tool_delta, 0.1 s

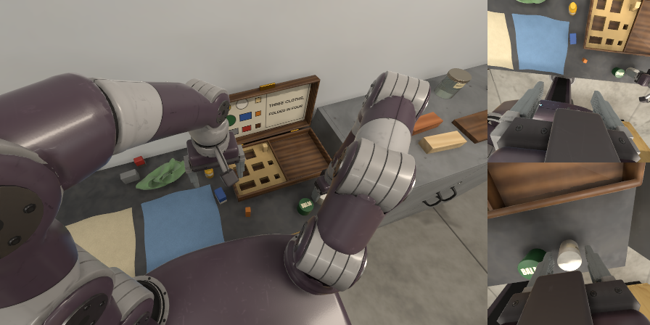R 295 789 364, 0 100 0, 95 0 32, 62. L -62 478 270, 0 100 0, 97 0 25, 94. Base. Head -14 57. Camera 834, 0 84 54, 100 0 0

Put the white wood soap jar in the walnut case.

R500500500500500500495 L500500500500500500500 B500500500
